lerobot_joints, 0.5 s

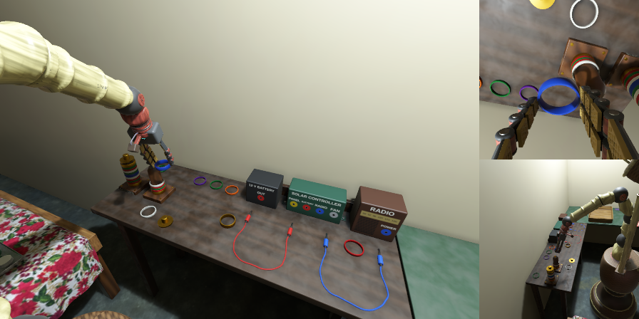R joints -41 -3 27 96 -2 40 4, 483 389 193, 28 21 -94, -62 78 -1, 58. Torso joints 62. Camera 197 -313 630, 60 60 -53, 70 -71 -1
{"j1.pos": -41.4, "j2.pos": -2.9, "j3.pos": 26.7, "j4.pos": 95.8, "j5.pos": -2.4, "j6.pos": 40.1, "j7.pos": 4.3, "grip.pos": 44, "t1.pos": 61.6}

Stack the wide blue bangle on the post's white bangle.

{"j1.pos": -46.3, "j2.pos": 0.6, "j3.pos": 25.7, "j4.pos": 91.7, "j5.pos": -1.4, "j6.pos": 41.0, "j7.pos": 3.1, "grip.pos": 42, "t1.pos": 61.6}
